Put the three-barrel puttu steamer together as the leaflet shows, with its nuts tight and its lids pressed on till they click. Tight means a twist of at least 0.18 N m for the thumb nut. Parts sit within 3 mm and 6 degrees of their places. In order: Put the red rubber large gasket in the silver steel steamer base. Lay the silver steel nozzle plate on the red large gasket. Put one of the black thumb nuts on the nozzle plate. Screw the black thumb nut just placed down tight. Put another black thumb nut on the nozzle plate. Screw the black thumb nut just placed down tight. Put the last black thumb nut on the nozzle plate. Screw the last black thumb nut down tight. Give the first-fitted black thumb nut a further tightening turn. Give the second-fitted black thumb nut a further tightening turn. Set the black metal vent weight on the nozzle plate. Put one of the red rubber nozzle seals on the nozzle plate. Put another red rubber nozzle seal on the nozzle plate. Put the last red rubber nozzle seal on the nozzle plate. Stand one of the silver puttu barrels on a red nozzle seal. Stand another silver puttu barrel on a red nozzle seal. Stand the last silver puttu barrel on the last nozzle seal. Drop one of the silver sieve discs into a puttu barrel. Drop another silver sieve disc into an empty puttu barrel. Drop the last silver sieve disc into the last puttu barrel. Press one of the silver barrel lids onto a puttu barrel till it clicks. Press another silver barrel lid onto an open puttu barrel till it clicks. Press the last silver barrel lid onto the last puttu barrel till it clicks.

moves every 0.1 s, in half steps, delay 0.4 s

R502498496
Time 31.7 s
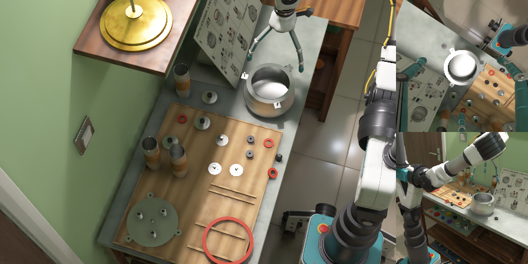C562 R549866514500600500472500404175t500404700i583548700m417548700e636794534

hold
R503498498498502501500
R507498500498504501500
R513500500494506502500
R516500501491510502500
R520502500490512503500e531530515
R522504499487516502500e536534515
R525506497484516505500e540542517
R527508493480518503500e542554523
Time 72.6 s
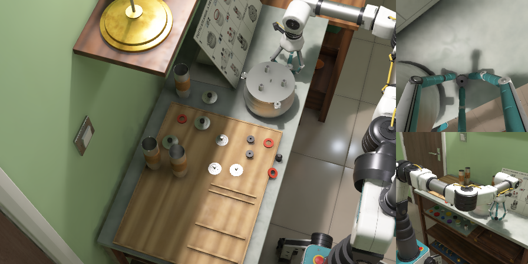C562 R565933545500600499598500520030t500478699i519511700m481511700e650851515

R500498497
Rm512494496
hold
hold
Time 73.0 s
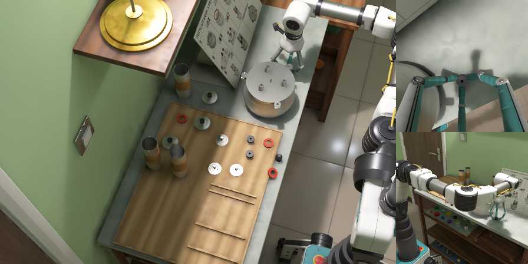C562 R565933544500600499598500520022t500482698i515509699m485508699e650851515

R503482500500496500500
R509468506500486500500e506504501
R531462529500450500500e519506496
R557464550500412500500e529508489
R567452550500382500500e535506487
R557434530500368500500e530506487
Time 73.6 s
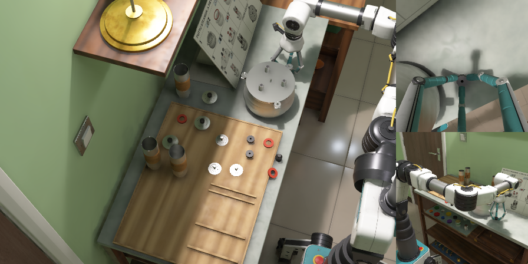C562 R565932545500600499598500521021t500483698i515509699m485508699e650851515

R524410489500362500500
R495398456500360500500
R472394431500360500500
R459396421500360500500
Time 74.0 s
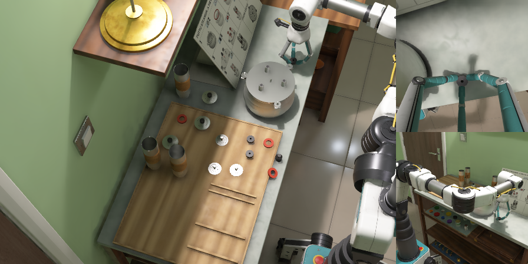C562 R572927551500600499582501557021t500483698i515509699m485508699e654852514

R455398416500360500500
R457404418500364500500
R464418427500384500500
R470436440499408498500
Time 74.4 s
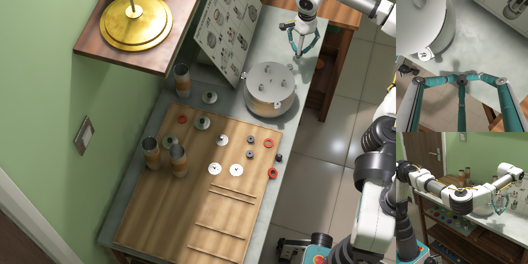C562 R574912547500600499517501599021t500483698i515509699m485508699e656852513

R480460460499438498500
R487480472499460498500
hold
hold
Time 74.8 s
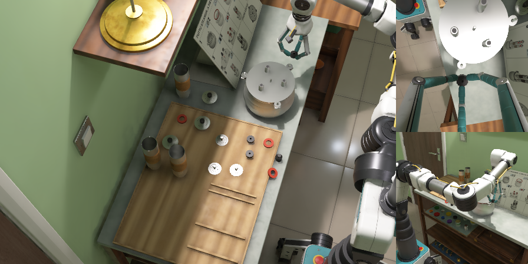C562 R566896534500600500443500582021t500483698i515509699m485508699e650850515

hold
hold
hold
hold
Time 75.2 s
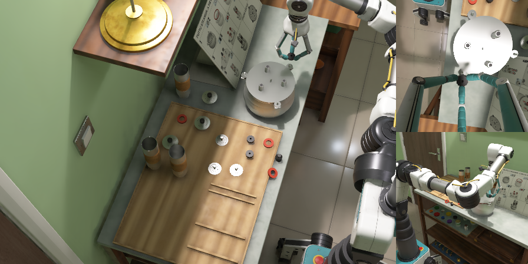C562 R563892529501600500422501562021t500483698i515509699m485508699e646849516

R500514497501488502500
R500530497501476502500i486492495m513495496e513510498
R502544496501468502500e514512499
R502544496500470500500
R502536496500480500500
R502528496
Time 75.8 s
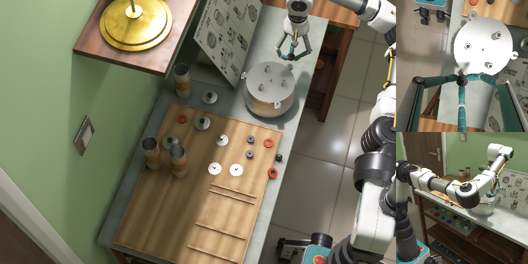C562 R563892529501600499420501561021t500483698i515509699m485508699e646849516

R500520497
R500514497
hold
R502512499500500500500
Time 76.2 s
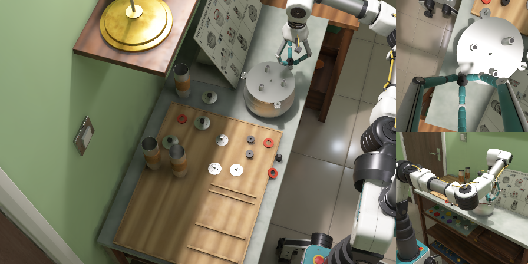C562 R563899529500600500412501547021t500483698i515509699m486509699e648850516

hold
hold
R502498499
R502486499
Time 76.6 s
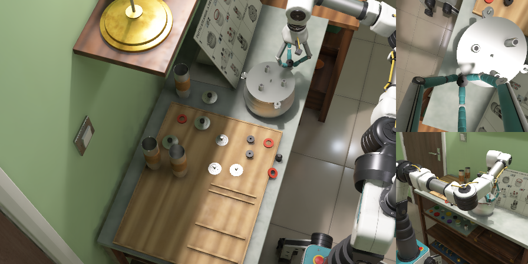C562 R563901528500600500411500545021t500484698i515509699m486508698e648850516

R502472499
R502458499
R502450496
R502452496
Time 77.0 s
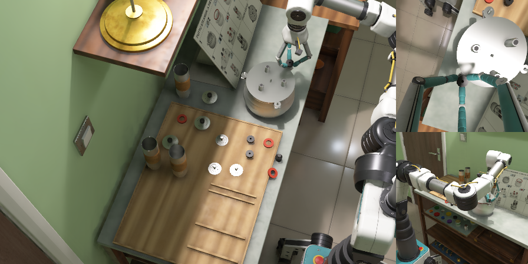C562 R563901528500600500411500545021t500484698i515509699m486508698e648850516

R502464496
R500476497
hold
R500492497
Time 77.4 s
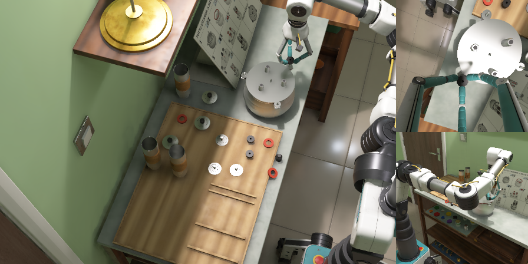C562 R563896529500600500411500545021t500484698i515509699m486509699e647850516

hold
hold
hold
R502514496
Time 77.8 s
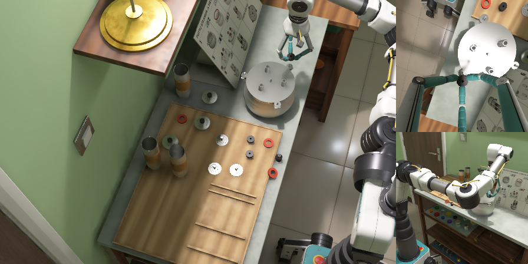C562 R563892529500600500411500545021t500484698i515509699m486509699e646849516

R502532496498500501500
R503546498
R503546498
R502538496498498501500
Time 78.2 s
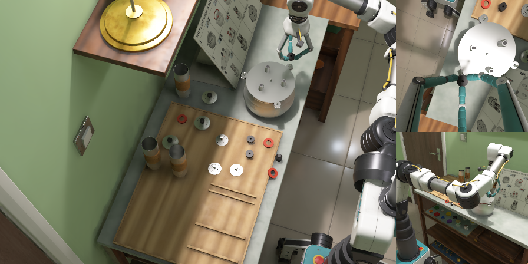C562 R563891529500600500411500545021t500484698i515509699m486509699e646849517

R502528496
R502520496
R502514499
R502514499
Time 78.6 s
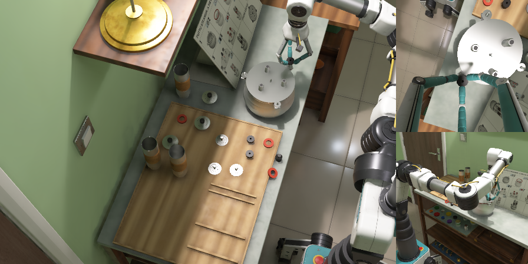C562 R563899529500600499411500545021t500484698i515509699m486509699e648850516

hold
Rt501508498i484493494m511494497
hold
hold
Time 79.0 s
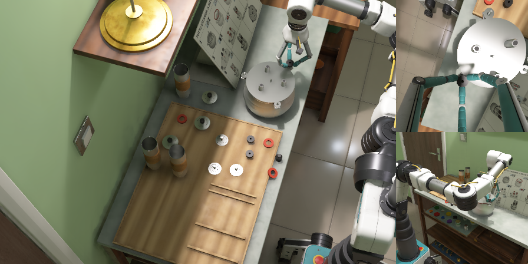C562 R563901528499600499411500545021t500484698i516509699m486508698e649850515

R502500499
R502486499
R502472499
R503458498
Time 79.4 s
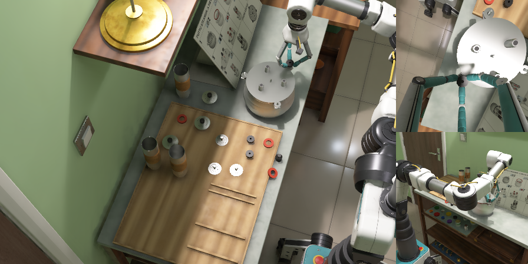C562 R563901528499600499411500545021t500484698i515509699m486508698e649850515

R502450496t501508498i485490494m513495496
R502454496
R500466497
R500476497t501508498i485491495
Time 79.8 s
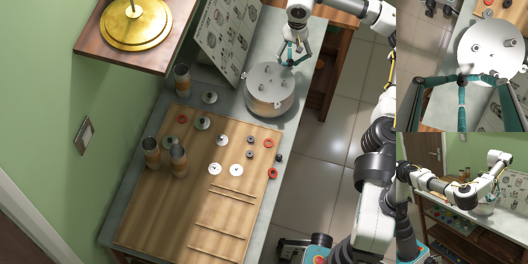C562 R563898529500600498411500545021t500484698i514510699m485508699e648850516

hold
hold
hold
hold
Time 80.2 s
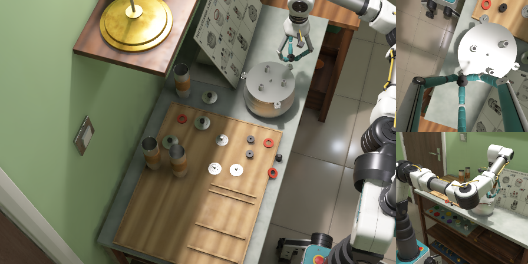C562 R563893529499600498411500545021t500483699i515509699m485508699e647849516

R502514499500502500500
R502530499
R502544499502502499500
R502544499502502499500e510510497
R502538499
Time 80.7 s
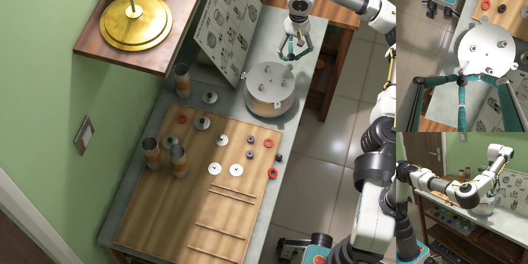C562 R563892529500600498411500545021t500483699i515509699m485508699e646849516

R500528497
R500520497m512496496
R502514496
hold
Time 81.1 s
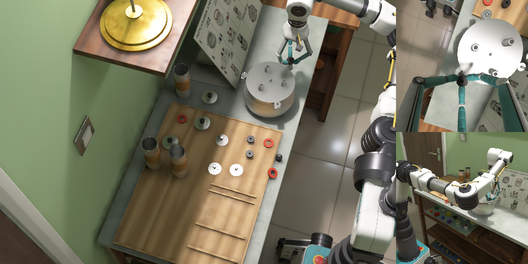C562 R563900529500600499411501546021t500483699i515509699m485508699e648850516

hold
hold
R500500497500546500500
R502500496500590500500
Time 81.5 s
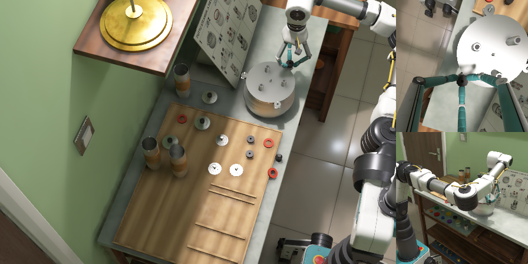C562 R564903529500600499411501546021t500483699i515509699m485508699e649850516

R502500496500626500500
R502500496500638500500
R502498496500642500500
R502500496500644500500
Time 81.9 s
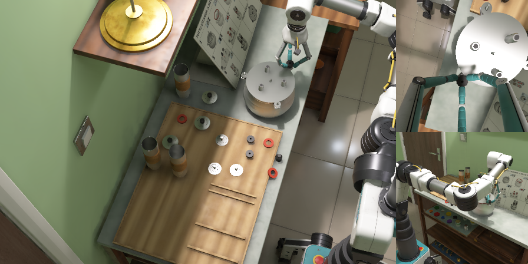C562 R564903529500600499417501556021t500483699i515509699m485508699e649850515

R502500496500644500500
R501500494500644500500
R499500496500644500500
R499500496500644500500
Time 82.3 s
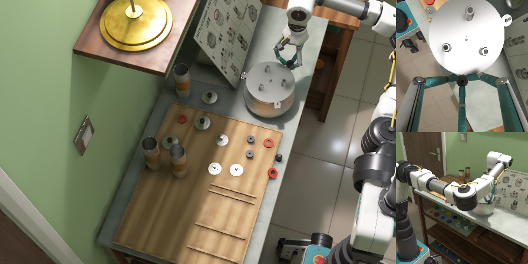C562 R564903529499600499480501598021t500483699i515509699m486509699e650850515

R499498496502642499500
R499498496502642499500
R499500496500642500500
R500500497500642500500
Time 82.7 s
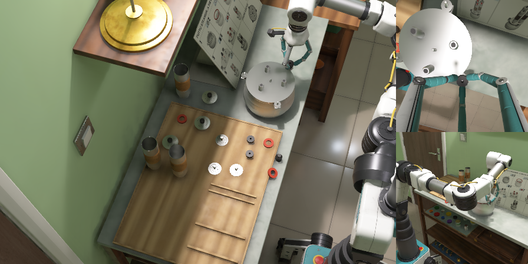C562 R564903529499600499558501581021t500483699i515509699m486509699e650849515

R500500497500642500500
R499500498500642500500t501508498i485493495m511494497
R499500498500644500500
R500500497500644500500
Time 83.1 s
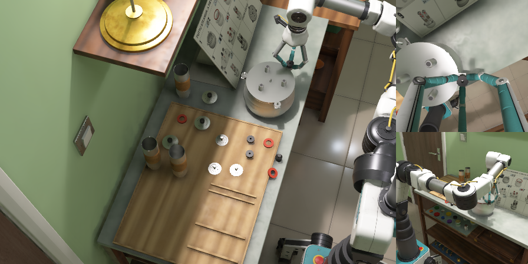C562 R563903529499600501599501513021t500483699i516509699m486509699e650848515

R500500497500644500500
R499500498500642500500
R499500498500642500500
R502500499500642500500e494512505
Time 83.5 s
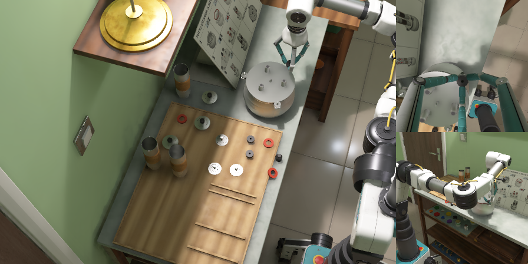C562 R563903529500600501577501437021t500483699i515509699m486509699e650848515

R502500499500642500500
R502498499500642500500
R502500499500642500500
R502500499500642500500
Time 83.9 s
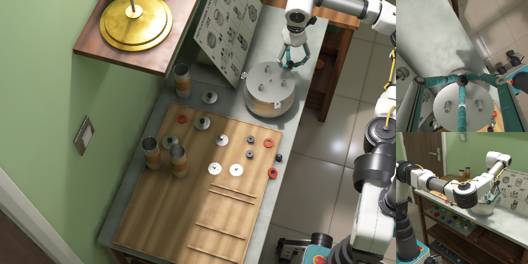C562 R563903529501600501507501400021t500483699i516508699m486508699e649847515

R502500499500644500500
R503500498500638500500t501507498i488495496m508496497
R502500496500606500500t500502499i496498499m503499499
R502500496500562500500t500499500i501500500m500501500
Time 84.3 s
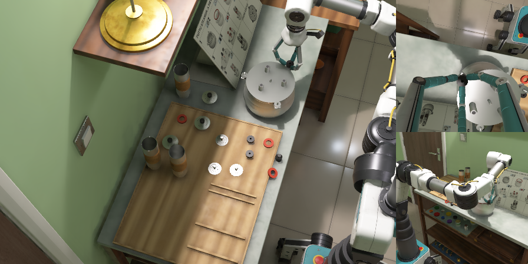C562 R563903529501600500432501427021t500483699i516508699m486508699e649848515

R500498497500490500500t500499500i501501500m499501500
R500498497498426501500t500498500i502501500m499501500
R500498497498382501500t500498500i502501500m498501500
R500498497498364501500t500496500i503502500m497502500
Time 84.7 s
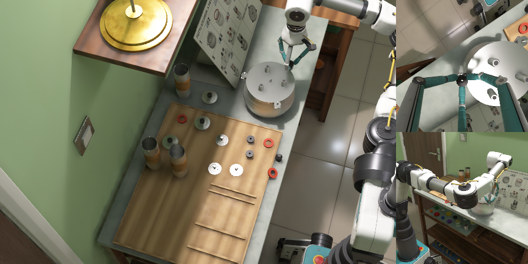C562 R563903529501600500401501490022t500482699i516508699m485509699e649848515

R500496497500358503500t500497500m496502500
R500496497500358503500
R502496496500358503500
R502496496501358502500t500499500e500514503
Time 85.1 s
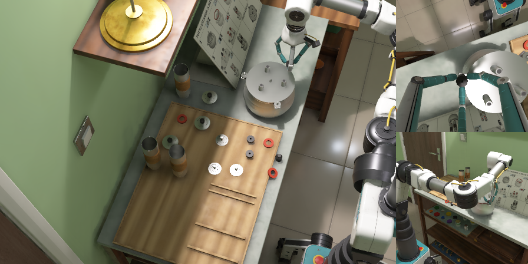C562 R563903529501600499412500453027t500480699i518510699m483510699e649847515

R501498494501358502500
R499496496501358502500
R502498496500358500500
R502496496500358500500
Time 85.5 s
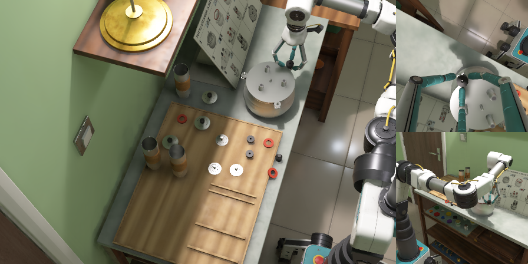C562 R563903529500600499474499404033t500477699i520511699m480512699e649847515

R502496496500358500500
R502498496501358502500
R505498496501358502500i501501500
R505496496501358502500
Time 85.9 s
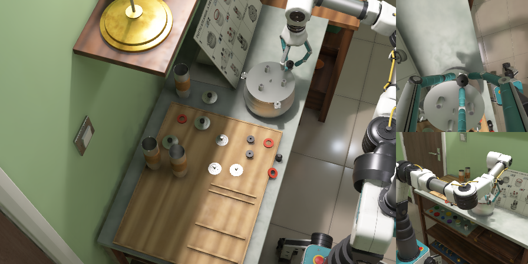C562 R563903529500600499552499415034t500476699i520511699m480512699e649848515

R503496498500358500500
R500498497500358500500
R500498497500358500500
R503498498500358500500e500514503
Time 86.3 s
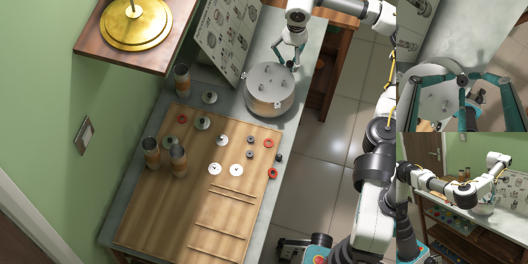C562 R563903529500600500598500480034t500476699i520512699m480512699e650848515

R503496498500358500500
R502496499500358500500
R500496497500358500500
R500498497500358500500
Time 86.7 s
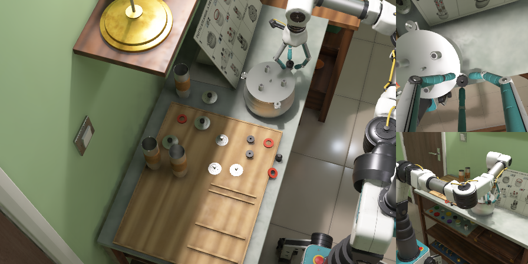C562 R564903529500600500582500557035t500476699i521512699m480512699e650847515

R502496499500358500500
R502498499500358500500
R502496499500358500500
R500496497500364500500t500502500i498499500m502499500
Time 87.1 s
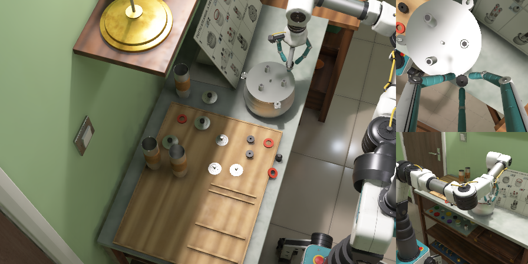C562 R564903529500600500514500599035t500476699i521512699m480512699e650849515

R500498497500394500500t500507500i493496500m507496500
R500498497500428500500t500511500i490494500m509495500
R500498497500464500500t500502500i496498499m504498499
R500496497500484500500t500504498i492495497m509495497
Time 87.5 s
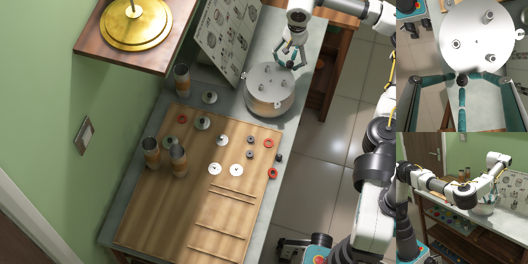C562 R564903529500600500438500578035t500476699i521512699m480512699e650848515

Rt500508496i488491494m514493494
Rt500509497
hold
R502496496i489492496
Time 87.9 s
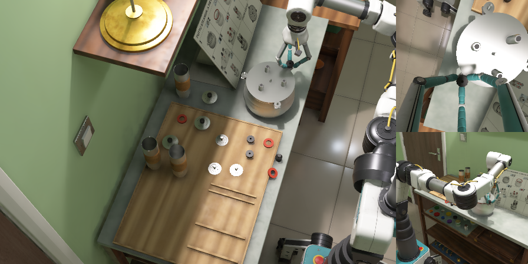C562 R564903529500600500412500547024t500482699i516510700m484509700e650848515

R502496496500524500500
R502496496500568500500m512495496
R502496496500608500500
R502496496500632500500
R502496496500640500500m511493496
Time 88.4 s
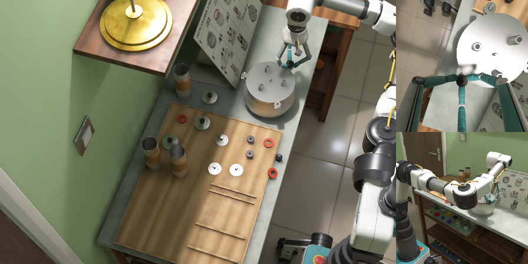C562 R563903529500600500411500546021t500483698i515509699m485508699e650848515

R501496494500642500500
R501496494500642500500t500504499i492496497m506495497e498504501
R501496494500642500500t500505499i491496497m507494497
R499496496500642500500i490495497m508494497
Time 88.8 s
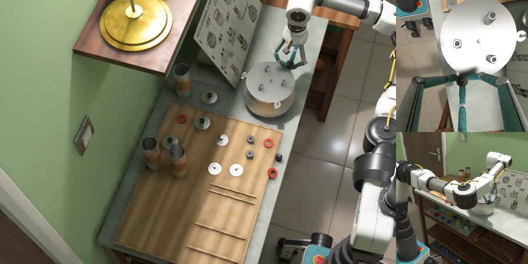C562 R564903529500600500452500588021t500483698i516508699m486509699e650847515

R499496496500642500500t500506498i489494496
R499496496500642500500t500507498m510494496
R499496496502642499500i488494496m511493496
R500496497502644499500t500508498i487493496e498502501
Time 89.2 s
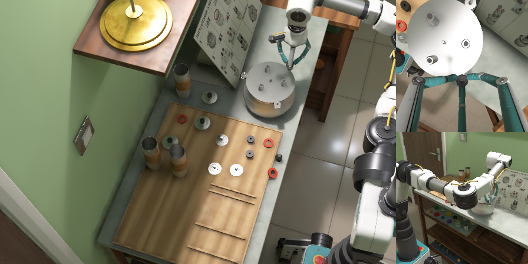C562 R564903529500600500531500595022t500483699i516509699m485509699e650847515

R500496497500644500500
R500496497500644500500
R500496497500642500500i487493495
R499496498502642499500
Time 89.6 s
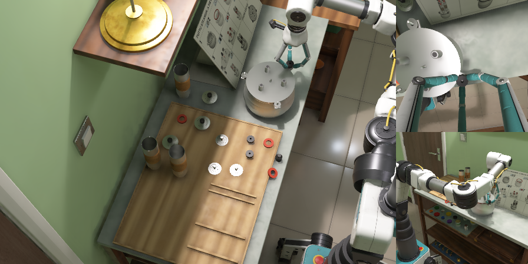C562 R564903529500600500590500543022t500483698i516509699m486509699e650847515

R499496498502642499500e498502501
R502496499500642500500
R502496499500642500500
R502496499500642500500
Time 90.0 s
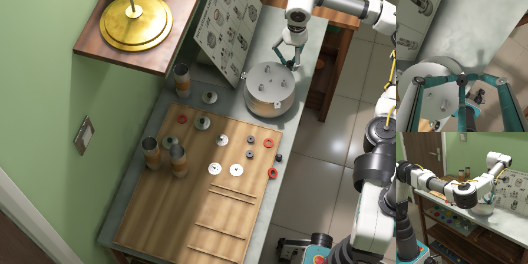C562 R563903529500600499593500463021t500483699i515509699m486508699e650847515

R502496499500642500500e498504501
R502496499500642500500
R502496499500644500500
R502496499502644499500
